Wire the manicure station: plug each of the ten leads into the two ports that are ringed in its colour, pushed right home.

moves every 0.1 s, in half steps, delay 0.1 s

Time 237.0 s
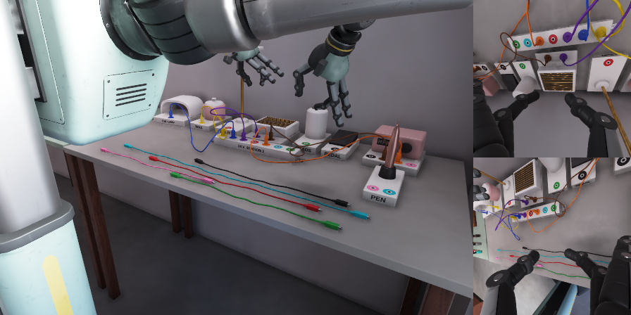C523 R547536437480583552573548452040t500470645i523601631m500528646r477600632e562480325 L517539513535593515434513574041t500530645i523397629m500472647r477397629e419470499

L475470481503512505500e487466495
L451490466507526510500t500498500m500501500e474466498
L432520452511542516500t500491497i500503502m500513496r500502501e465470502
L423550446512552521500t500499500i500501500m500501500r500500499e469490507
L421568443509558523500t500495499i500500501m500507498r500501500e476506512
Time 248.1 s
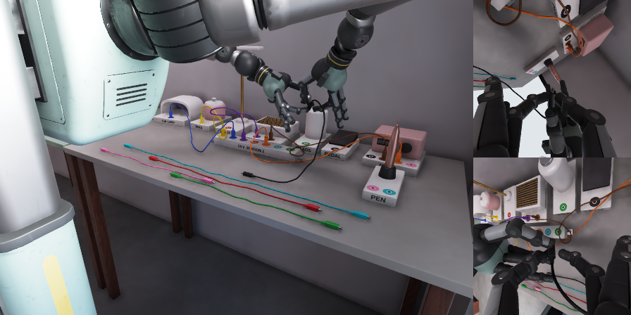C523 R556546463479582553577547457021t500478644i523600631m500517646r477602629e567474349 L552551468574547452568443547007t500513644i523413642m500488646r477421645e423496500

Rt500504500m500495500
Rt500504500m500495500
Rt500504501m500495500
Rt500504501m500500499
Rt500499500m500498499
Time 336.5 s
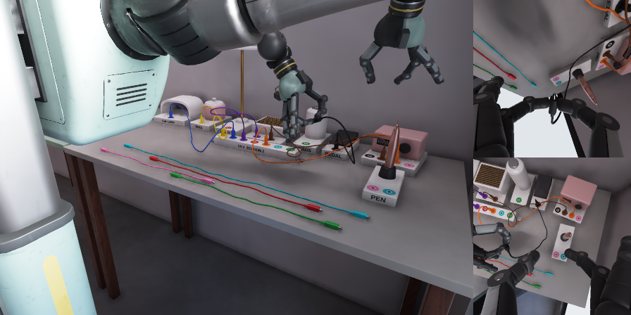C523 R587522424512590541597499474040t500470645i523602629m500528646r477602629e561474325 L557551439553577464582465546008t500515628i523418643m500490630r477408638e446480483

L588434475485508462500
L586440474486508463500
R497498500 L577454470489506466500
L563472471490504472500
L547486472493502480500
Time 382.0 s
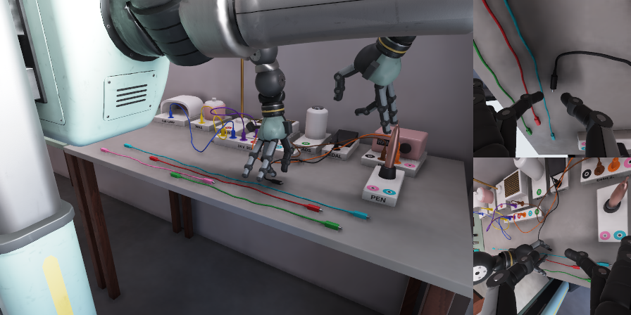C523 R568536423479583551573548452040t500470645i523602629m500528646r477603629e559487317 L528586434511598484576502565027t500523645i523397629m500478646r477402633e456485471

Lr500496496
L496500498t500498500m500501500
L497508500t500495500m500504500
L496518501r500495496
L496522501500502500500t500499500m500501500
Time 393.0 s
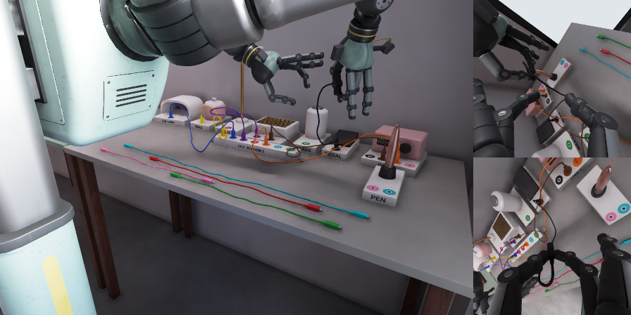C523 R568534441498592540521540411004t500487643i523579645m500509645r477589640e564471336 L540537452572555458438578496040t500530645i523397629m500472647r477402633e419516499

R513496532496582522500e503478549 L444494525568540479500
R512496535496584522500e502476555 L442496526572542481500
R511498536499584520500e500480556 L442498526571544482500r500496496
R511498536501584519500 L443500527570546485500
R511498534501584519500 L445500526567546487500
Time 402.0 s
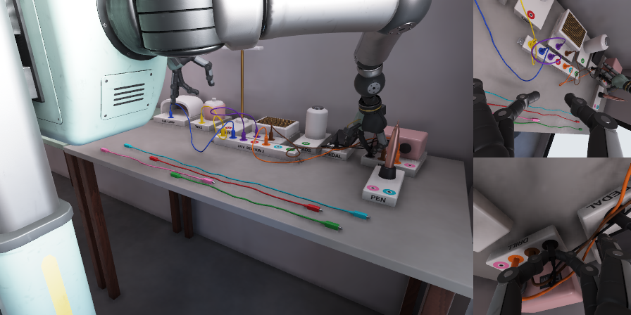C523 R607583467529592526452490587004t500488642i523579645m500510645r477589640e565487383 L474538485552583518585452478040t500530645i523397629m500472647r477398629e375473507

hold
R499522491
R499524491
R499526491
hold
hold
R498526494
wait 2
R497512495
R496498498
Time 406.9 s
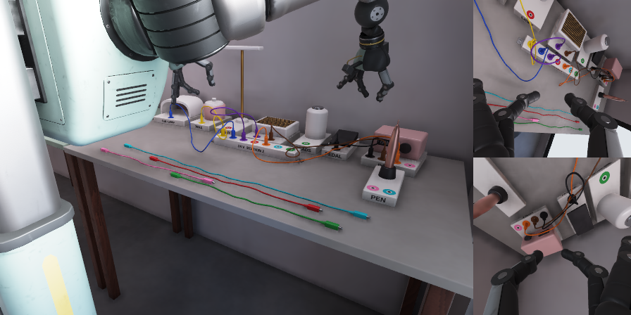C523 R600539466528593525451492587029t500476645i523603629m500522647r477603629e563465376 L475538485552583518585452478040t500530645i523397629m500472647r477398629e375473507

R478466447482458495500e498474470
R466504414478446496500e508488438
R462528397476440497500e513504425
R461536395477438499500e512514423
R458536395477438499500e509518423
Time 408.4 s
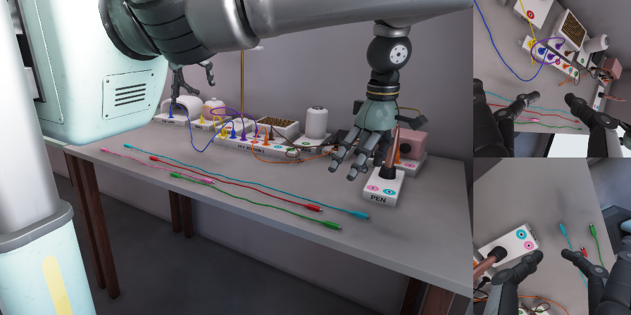C523 R574571397503600502424503436029t500476645i523603629m500522647r477603629e563483325 L475538485552583518585452478040t500530645i523397629m500472647r477398629e374473507

R491570480495456506500e506522508
R496554491496468505500
R498542497497478502500
R497524500498488501500
R497512500500496500500e503508505
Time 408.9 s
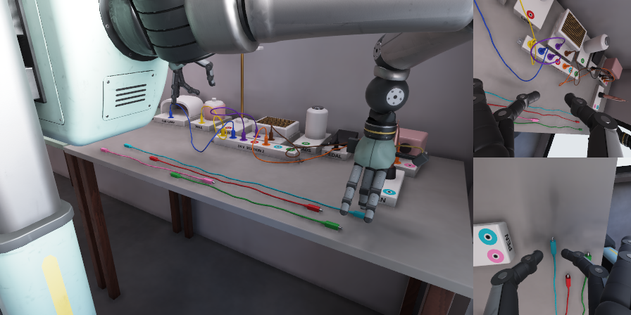C523 R573586394499600498444497417029t500476645i523603629m500522647r477603629e564486328 L475538485552583518585452478040t500530645i523397629m500472647r477398629e375473507

R497502500
hold
hold
hold
R496506498t500502500m500498500
R495512496500502500500t500505500m500495500
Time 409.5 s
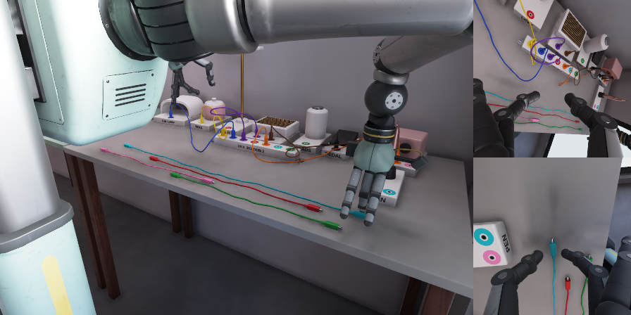C523 R573586394499600498444498417028t500476645i523603629m500522647r477603629e564488328 L475538484552583518585452478040t500530645i523397629m500472647r477398629e375473507

R497516495
R497516495500502500500t500501500m500499500
R497516495t500509497i500497502m500487495r500497502
R497516500t500501500i500500499m500499500r500500501
R497512500t500505499i500499500m500493498r500499501
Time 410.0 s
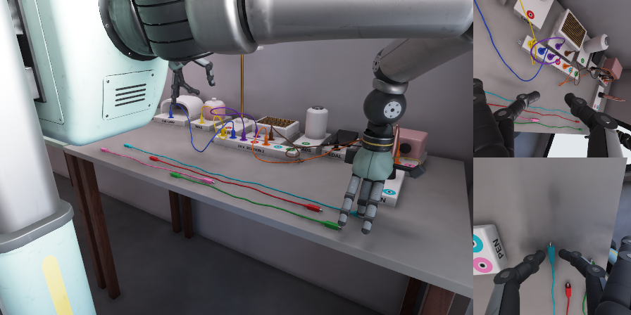C523 R573591393499600498443498418018t500481645i523602630m500517646r477602629e564489328 L475538484552583518585452478040t500530645i523397629m500472647r477398629e375473507

R497508500t500511496i500497503m500485494r500497503e502508503
Rt500499501i500501500m500503502r500501499e503510500
Rt500497502
Rt500496502i500502498m500508503
Rt500496502m500504501
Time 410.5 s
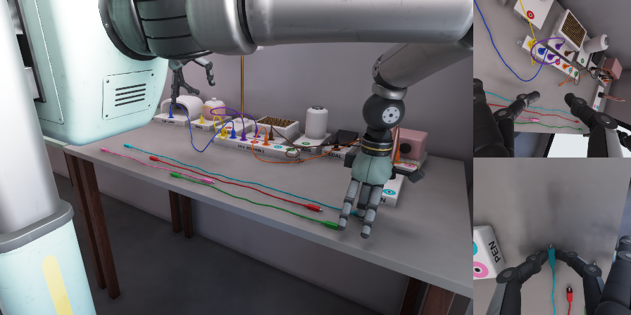C523 R573593393499600498443498418011t500485644i523602630m500514646r477601630e564490328 L475538484552583518585452478040t500530645i523397629m500472647r477398629e375473507

Rt500495502m500501500
Rt500499501m500498500
Rt500503501m500494500
hold
Rt500504501m500494500
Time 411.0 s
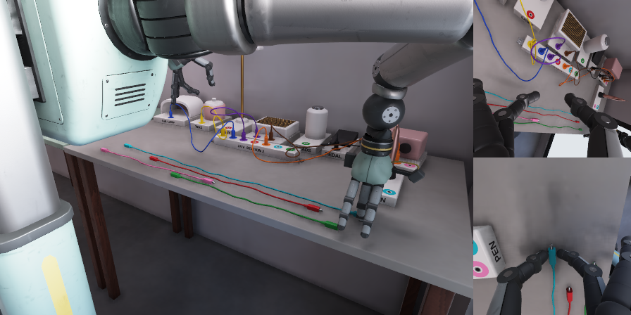C523 R573593393499600499443498418011t500485645i523602629m500514647r477603629e564490328 L475538484552583518585452478040t500530645i523397629m500472647r477398629e375473507

Rt500501500m500498499
Rt500503499i500499501m500493497r500498502
Rt500506497i500495504m500488495r500496504
Rt500508496i500494505m500486494r500494505
Ri500494505m500488495r500494505
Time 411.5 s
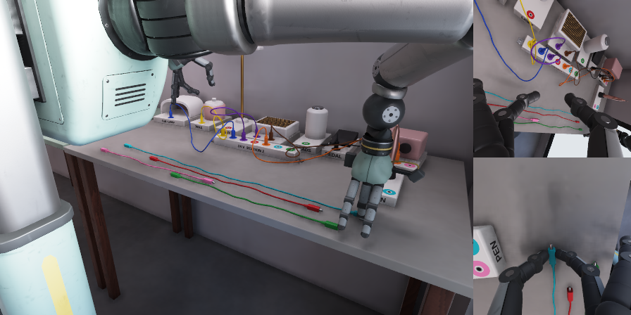C523 R573593393499600499443498418007t500486645i523600631m500511647r477601631e564490328 L475538484552583518585452478040t500530645i523397629m500472647r477398629e375473507

Ri500494505m500488495r500494505
Rt500508497i500493505r500494505
Ri500493504r500493505
Ri500493504
R496498498i500493504 L499498498
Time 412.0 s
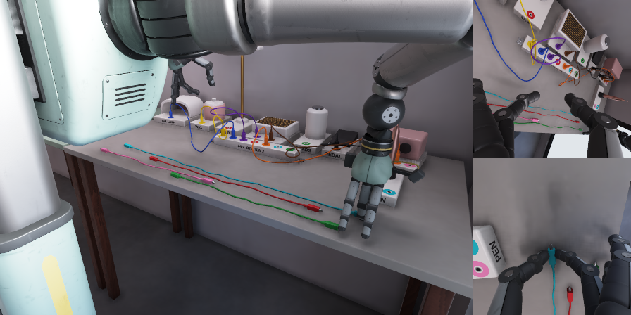C523 R573593393499600499443498418007t500487644i523590639m500511646r477591639e564490328 L475538484552583518585452478040t500530645i523397629m500472647r477398629e375473507

R496484498i500493504r500496503 L509500489500504500500
R496464501501498502500i500494504r500495503 L522502480501508502500
R489444512506494508500i500494503r500496502 L537504466501514502500
R478434528510488515500i500494503r500500499 L549504456500520500500
R461432552519480523500i500496502r500499500 L564506445500522500500
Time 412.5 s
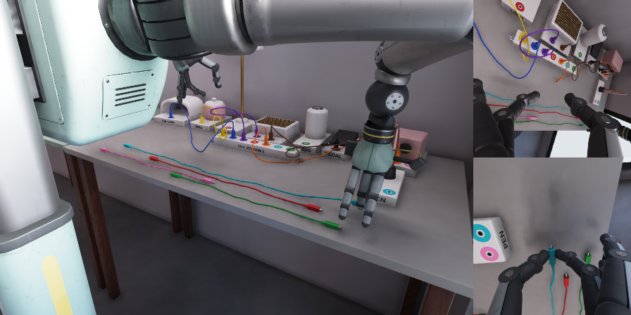C523 R571584395495600501446498416007t500487644i523581644m500511646r477585642e563489326 L482539479553584515583453471040t500530645i523397629m500472647r477398629e381473508

R446436572526474530500r500496502 L576508437500522500500e592494492
R441444583532472531500r500494503 L581510434500520500500
R434450588535472532500 L581512434499520498500
R433452589536474531500e507488524 L567514443499518498500
R433454589538476530500r500497501 L551514457500514497500
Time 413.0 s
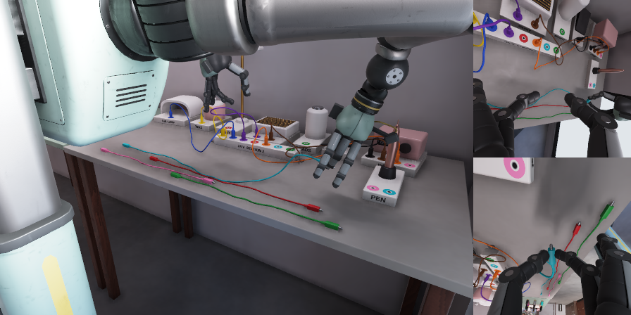C523 R555569416465591522467510406007t500487644i523578645m500511646r477580644e564487328 L503542462554584504576453455040t500530645i523397629m500472647r477398629e405473505

R433454589540476528500 L535514470500510497500
R430456588541478527500 L527512479499508498500
R430458588543480526500 L516508489
R428464585544482525500 L507504493
R432474574539484521500 L502500496502500499500
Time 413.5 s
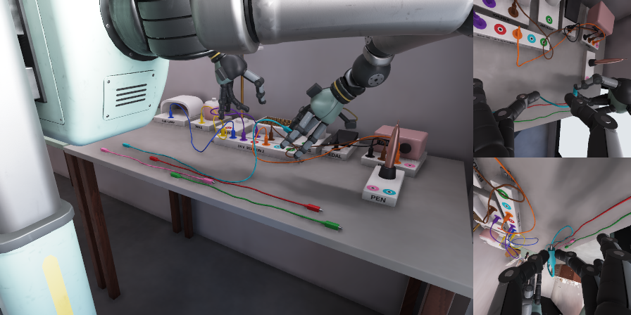C523 R535556443436564543482542411007t500487644i523578645m500511646r477577645e567488337 L512545456555584499572452450040t500530645i523397629m500472647r477398629e416476502

R441484556531488517500
R454494539524494513500e504512524
R464502525517498507500
R474502516510500503500
R484502509504500502500
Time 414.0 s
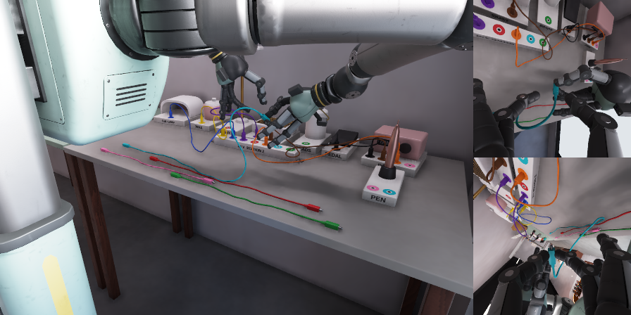C523 R524554453428548549483556419007t500487644i523578645m500511646r477577645e568491342 L512545456555583500572452449040t500530645i523397629m500472647r477398629e417476502

R493498505
hold
hold
hold
hold
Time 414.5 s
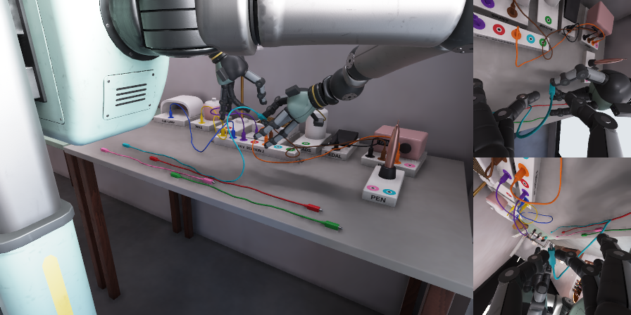C523 R523554454427548550482557420007t500487644i523578645m500511646r477577645e568492343 L512545456555583500572452449040t500530645i523397629m500472647r477398629e417476502

hold
hold
hold
hold
hold
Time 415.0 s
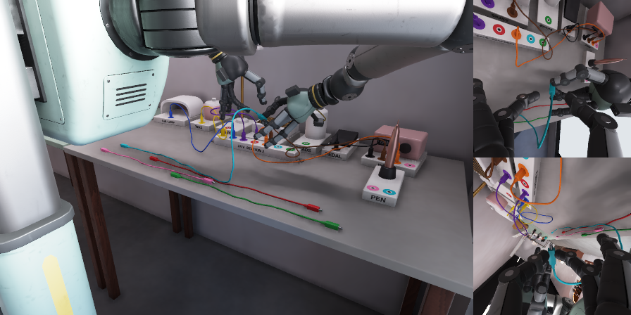C523 R523554454427548550482557420007t500487644i523578645m500511646r477577645e568492343 L512545456555583500572452449040t500530645i523397629m500472647r477398629e416476502

hold
hold
hold
hold
hold
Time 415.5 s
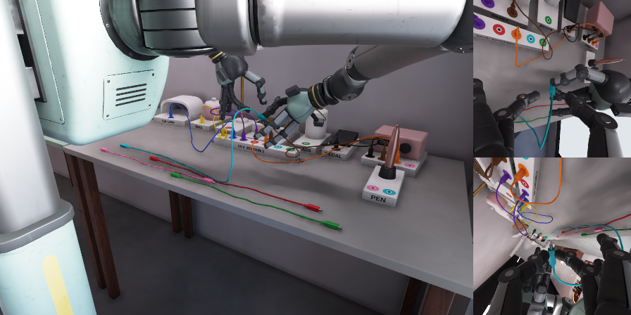C523 R523554454427548550482557420007t500487644i523578645m500511646r477577645e568492343 L512545456555583500572452449040t500530645i523397629m500472647r477398629e416476502

hold
hold
L502508499499498498500t500499500m500501500
L505516497t500496500m500504500
L507520495499498498500t500495500m500505500
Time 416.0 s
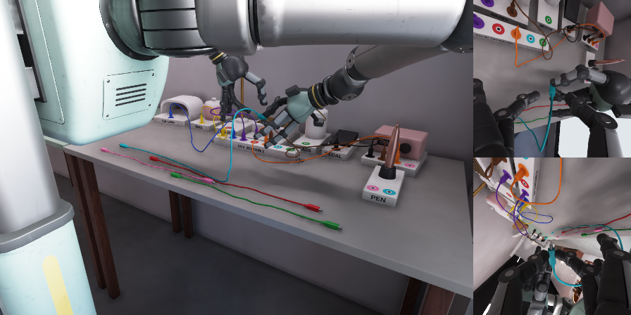C523 R523554454428548550482557420007t500487644i523578645m500511646r477577645e568492343 L513547456556583500572452450039t500529645i523397629m500473647r477398629e417476502

L507520495499498498500t500495500m500505500
L507522495t500495500m500505500
L508520494t500495500m500505500
L507514495t500495500m500505500
L503508498t500495500m500505500
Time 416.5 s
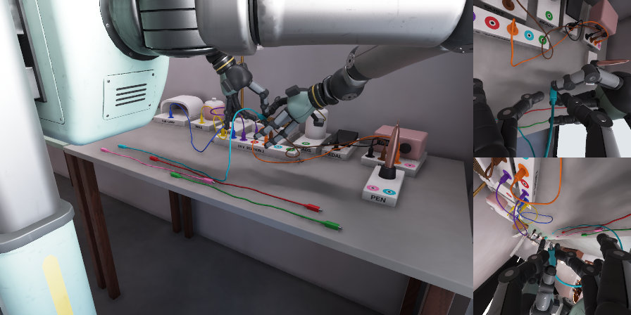C523 R523554454428548550482557420007t500487644i523578645m500511646r477577645e568492343 L515553454556583500572451451025t500522645i523397629m500480647r477398629e420481502

Lt500495500m500505500
Lt500495500m500505500
Lt500495500m500505500
Lt500495500m500505500
Lt500495500m500505500
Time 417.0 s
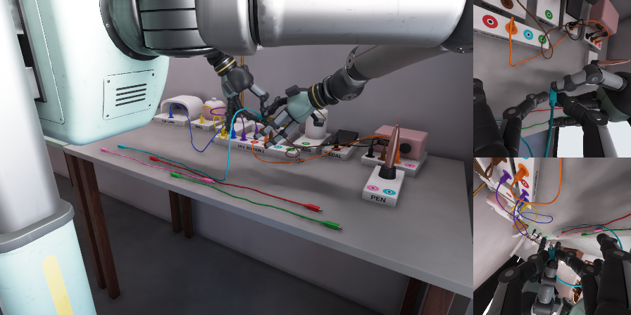C523 R523554454427548550482557420007t500487644i523578645m500511646r477577645e568492343 L516553454556583500572451451011t500516645i523397629m500487647r477398629e420482501

Lt500501500m500503500
Lt500485493i500503503m500524488r500502502
Lt500470482i500506505m500543468r500505504
Lt500460470i500506505m500551449r500506505
Lt500461472i500506505m500550451r500506505
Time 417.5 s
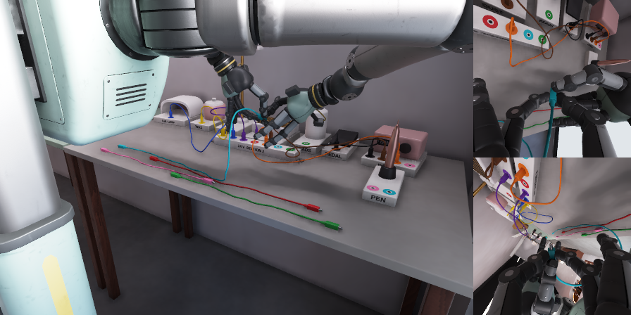C523 R523554454427548550482557420007t500487644i523578645m500511646r477577645e568492343 L516553455556583500572451451005t500513644i523401632m500491646r477401632e420482501

Li500506505m500551450r500506505
Li500506505r500506505
Rt500507498m500491497 Li500507505r500507505
Rt500502499m500497499
Rt500499500m500501500
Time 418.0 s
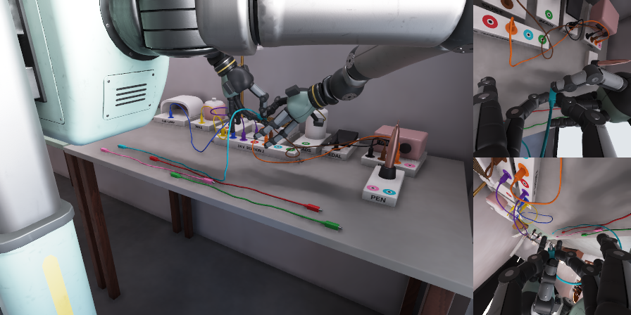C523 R523554454427548550482557420007t500486645i523578645m500511647r477577645e568492343 L516553455556583500572451451004t500512643i523410639m500491646r477409639e420482501

R497500500
Rt500499500m500501500 Li500502501r500502501
Rt500499500
Rt500497500m500503500 Li500502501r500503501
Rt500492500i500508496m500507500r500508496 Li500503502r500503502
Rt500488500i500514492m500511500r500514492 Lt500463474i500503502r500504502
Rt500488500i500516491m500512500r500514492 Lr500505502
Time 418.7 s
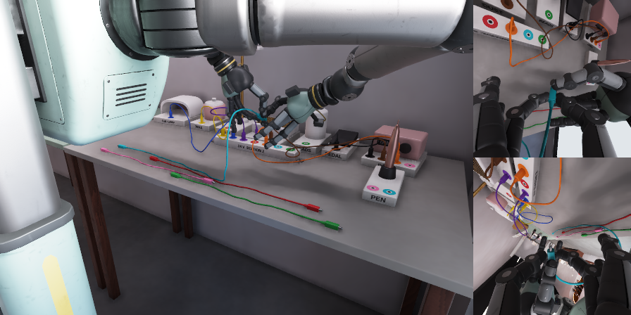C523 R523554454428548550482557420022t500479645i523584642m500518647r477584642e568492343 L516553454556583500572451451004t500512643i523415642m500490646r477415642e420482501

Ri500515490m500510500r500513492 Li500501500r500502501
Ri500512491r500510493 Lr500503501
Ri500505495r500509494 Lr500504501
Ri500504496r500507494 Li500503501r500503501
Ri500504496 Li500504502r500502501
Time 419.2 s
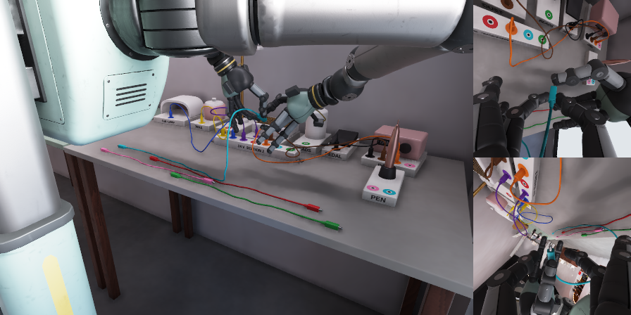C523 R523554454427548550482557420040t500470645i523598633m500528647r477600631e568492343 L516553454556583500572451451004t500512643i523417643m500490646r477422645e420482501

Ri500504496
R499496498i500504496 L494498499i500504502
R507492493 L487494502
R517484486r500501500 L480490507497498500500
R530472484 L481490521488486501500
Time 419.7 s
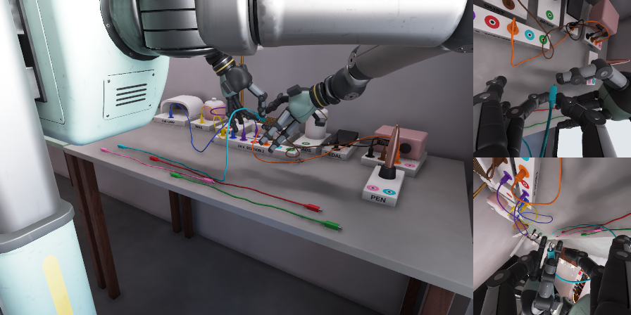C523 R525553452428548550482557420040t500470645i523597634m500528647r477603629e568491341 L514552455556583500573451452004t500512643i523422645m500490646r477422645e418481502

R541462486 L488496535479472505500
R548452496i500504497 L507506549469456507500
R548444506500498497500 L527516557460444509500
R537446504506496484500 L537524557456438511500
R523454494515490465500i500504496 L541524555456436511500
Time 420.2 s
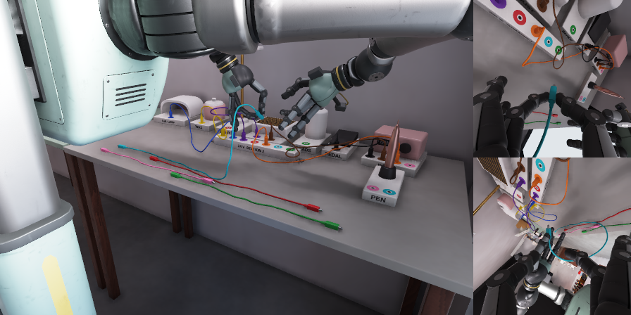C523 R537540451429550550486559421040t500470645i523599632m500528647r477603629e567487339 L518556468551586497586450503004t500512643i523422645m500490646r477422645e416487503

R517466479523482442500 L541524552458434513500
R518478466527476427500i500504497 L542524549460434513500
R520488459527470420500i500503498 L541528547460434513500
R520496459521468422500i500504497 L539532546463434514500
R516498464517470430500i500501499e489488478 L537542545463432514500
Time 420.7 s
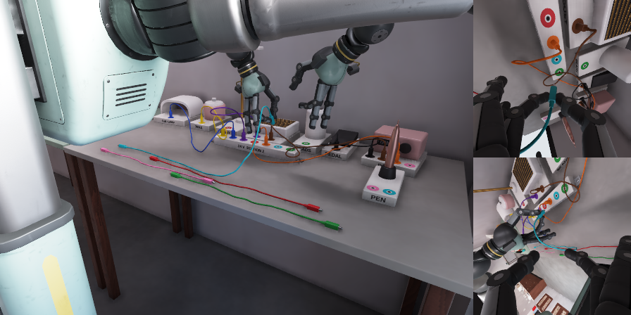C523 R543536444456573552539568437040t500470645i523602630m500528647r477603629e565482331 L529563481543590492572471564004t500512643i523422645m500490646r477422645e424493500

R510500473510474444500e494488485 L532546539466434514500
R507500478506482459500 L520548528470440513500
R504500485503488473500 L510540515478452511500
R502498489500494486500 L502534506484466509500
R498498494499498496500 L498524501489478505500
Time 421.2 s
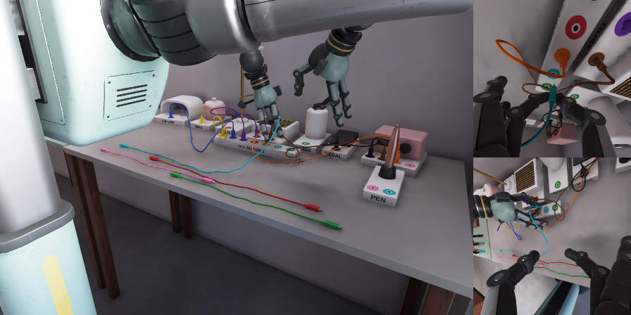C523 R547536438479583551573548452040t500470645i523602629m500528647r477603629e563481326 L535575488537592489529500596004t500512643i523422645m500491646r477422645e435501493

L497514500497488502500
L497506500
R497498500
hold
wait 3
L499508498490504502500
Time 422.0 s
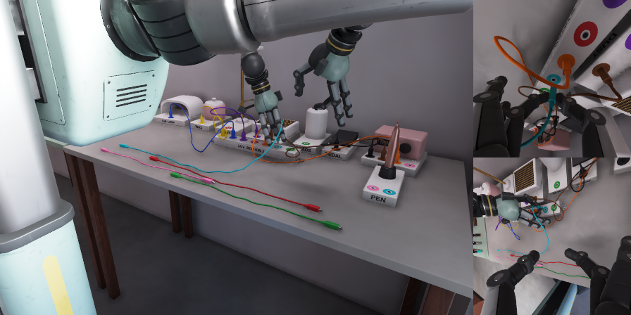C523 R547536437479583551573548452040t500470645i523602629m500528647r477603629e563481326 L535578488536593489522503598004t500512643i523422645m500491646r477422645e437504491

L500516500482508503500
L498514501487506502500
L498510501
L497508500
L494510499
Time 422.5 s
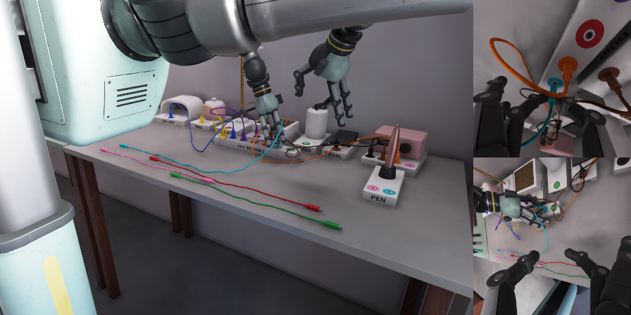C523 R548536437479583551573548452040t500470645i523602629m500528647r477603629e563481326 L536582489534592480526512596004t500512643i523422645m500490646r477422645e440505488

L494514499
L494520499
L494526499
L494528499
L494528499
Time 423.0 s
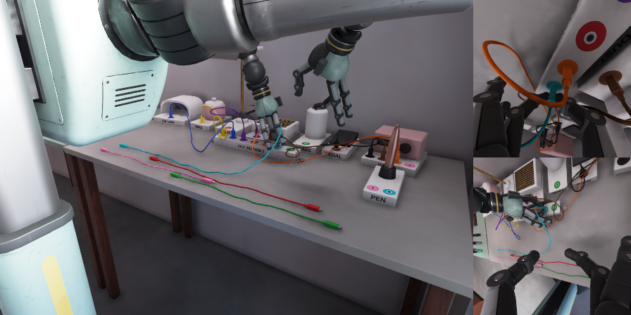C523 R547536437479583551573548452040t500470645i523602629m500528647r477603629e563481326 L536583489534592480526511596004t500511643i523422645m500490646r477422645e440506488

L494522499
hold
hold
L496510498
L498498497
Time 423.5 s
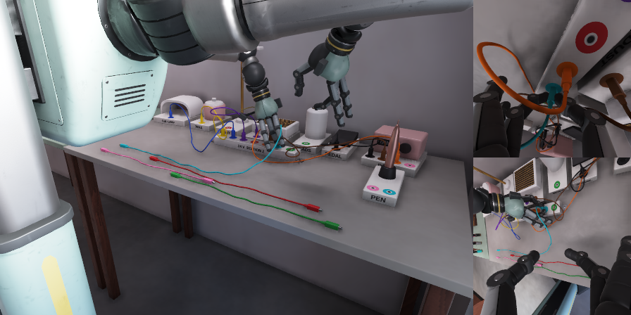C523 R547536437479583551573548452040t500470645i523602629m500528647r477603629e563481326 L536584489535592480526512596004t500511642i523422645m500490646r477422645e440506488

L498496497
hold
hold
hold
hold
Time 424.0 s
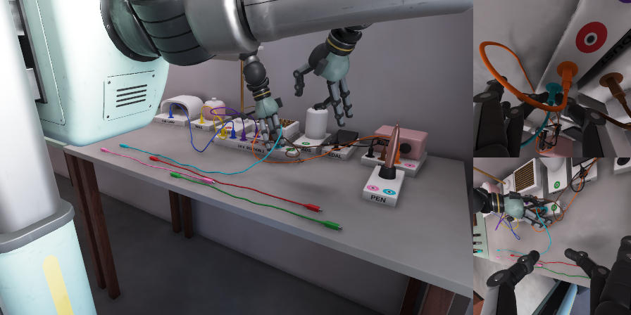C523 R547536437479583551573548452040t500470645i523602629m500528647r477603629e563481326 L536584489534592480525512596004t500511643i523422645m500490646r477422645e440506488

Lm500552451
Lt500474485i500494497m500541468r500494497
Lt500498498i500484490m500511492r500484491
Lt500516502i500482489m500486500r500481489
Lt500519502m500481500r500484489
Lt500520502i500489492m500479501r500489491
Lt500510501i500492494m500489501r500495496
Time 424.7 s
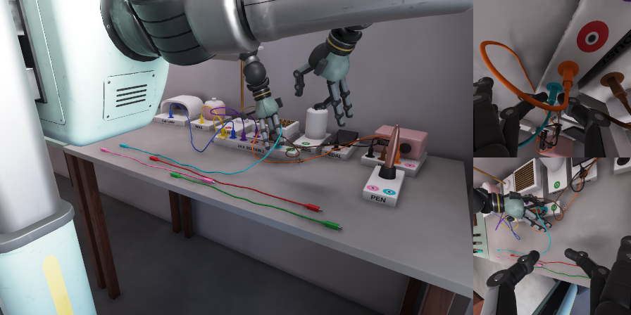C523 R548536437479583551573548452040t500470645i523602629m500528647r477603629e563481326 L536584488534592480526512596029t500524644i523404635m500477646r477403634e440506488

Lt500503500m500498500r500497498
hold
Lt500499500m500502500r500496496
L496496501
L488484504
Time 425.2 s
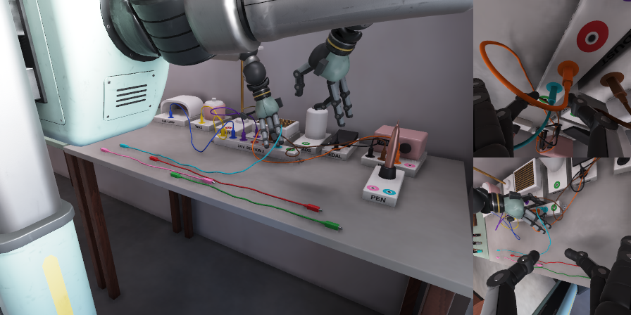C523 R547536437479583551573548452040t500470645i523602629m500528647r477603629e563481326 L536584488534592480525512596041t500530645i523398630m500472646r477400632e440506488

L479470508
L471456521
L468444535
L475438552e495450513
L486438561e509436499
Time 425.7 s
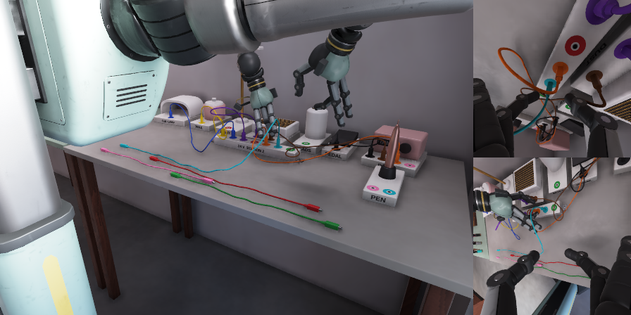C523 R547536437479583551573548452040t500470645i523602629m500528647r477603629e563481326 L531575493534592480525512596040t500530645i523398630m500472646r477397629e435502493

L493420542e510430498
L496402515e505420494
L496396498e503422493
L496394498e504418485
L496398498e505420479
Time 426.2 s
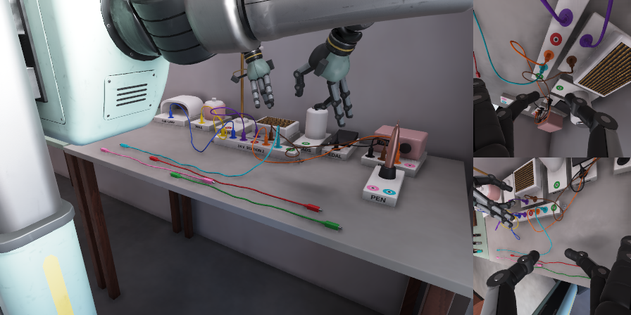C523 R548536437479583551573548452040t500470645i523602629m500528647r477603629e563481326 L529553502534592480525512596040t500530645i523398630m500472646r477397629e434482493

L496402498e507424475
L496440498
hold
L496500501
hold
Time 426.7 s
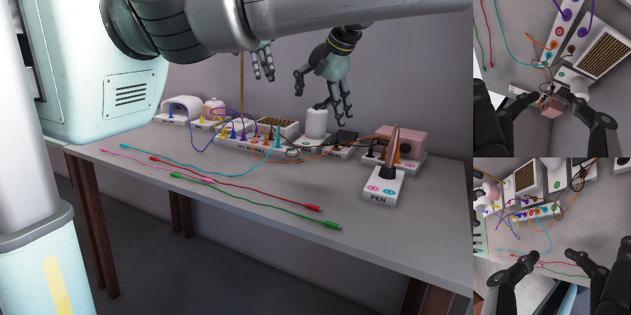C523 R547536437479583551573548452040t500470645i523602629m500528647r477603629e563481326 L529534502534592480525512596040t500530645i523398630m500472646r477397629e434467490

hold
hold
L493498497
hold
hold
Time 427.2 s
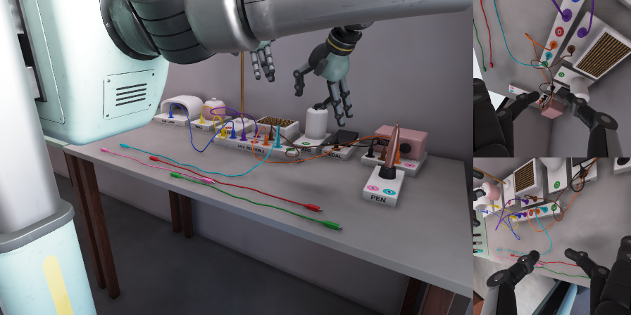C523 R547536437479583551573548452040t500470645i523602629m500528647r477603629e563481326 L529534502534592480525512596040t500530645i523398630m500472646r477397629e434467490

hold
L480504499501502502500t500497500m500503500
L460510502504504502500t500495500m500504500
L437516505505504504500
L420520507506506505500t500499500m500501500
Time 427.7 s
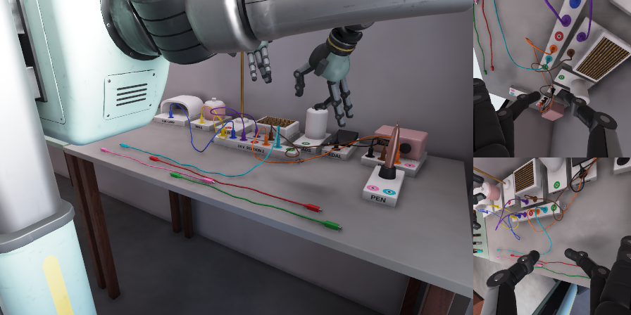C523 R548536437479583551573548452040t500470645i523602629m500528647r477603629e563481326 L525535502532593481526511596036t500528645i523398630m500474646r477397629e430468493

L402526510507508507500t500491498i500501500m500513497r500502502e424488534
L386530509507508507500t500499500i500499499m500500501r500500501e409486534
L378532510506508508500t500497500m500503500e405498532
L376534511506508508500t500501501m500496502
L376536511506508508500i500497497
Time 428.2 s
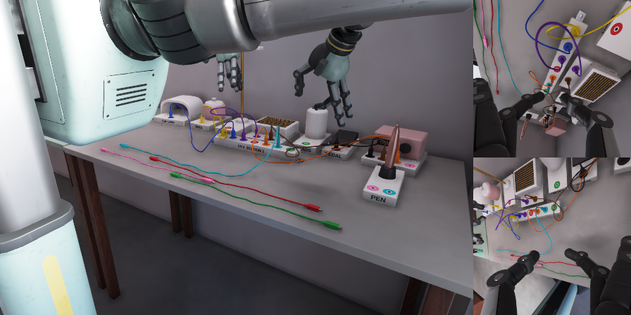C523 R547536437479583551573548452040t500470645i523602629m500528647r477603629e563481326 L499543505526595485532507595026t500523644i523400632m500479646r477397629e407466503

L380534511506508508500r500499499
L379534512506506508500r500498498
L379534512506508508500i500497497
L376536511506508508500e411510499
L379536512506508508500e412510493
